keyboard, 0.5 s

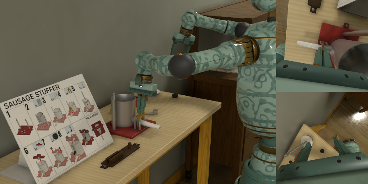R 224 532 2275, -25 96 8, 92 21 34, 71. L 14 638 1690, -10 98 -19, -85 1 53, 4. Base. Camera 727, 0 31 95, 100 0 0

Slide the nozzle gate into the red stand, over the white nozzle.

L> f12 x4
